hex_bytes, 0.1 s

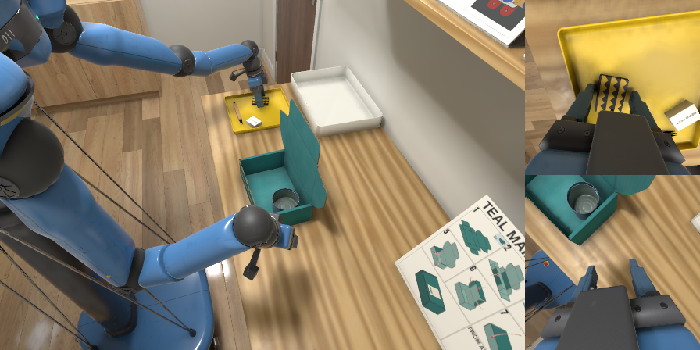R 34 723 424, 27 88 39, 94 -15 -31, 60. L -20 845 1180, 19 98 -1, -6 0 -100, 66. Base. Camera 867, -1 75 66, 100 2 0

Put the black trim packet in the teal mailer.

8008008008008008005CB8008008008008008004D9800800800
